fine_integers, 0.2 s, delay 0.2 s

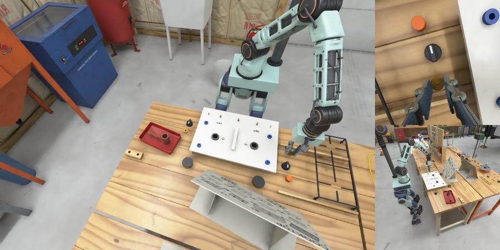R 454 258 918, 0 0 -100, 0 -100 0, 24. Base. Camera 940 -48 1717, -52 -22 -82, -29 95 -6
45424,25814,91778,31377,-63,-44,2360,0,0,0

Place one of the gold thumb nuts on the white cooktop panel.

45084,25497,96844,30072,8908,-112,2065,0,-14,0
